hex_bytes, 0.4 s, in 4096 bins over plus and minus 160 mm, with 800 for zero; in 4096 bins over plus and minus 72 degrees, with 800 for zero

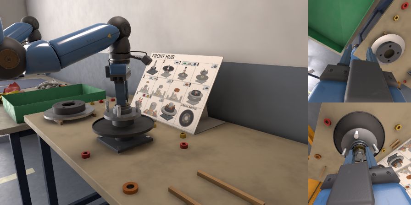R -108 200 762, -1 100 1, 5 -1 100, 36. L -545 155 1171, 6 99 14, 91 0 -42, 46. Base. Camera 341, -1 26 96, 100 2 0

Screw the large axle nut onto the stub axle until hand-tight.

8007FB808800800800FFB800800800800800800836800800800
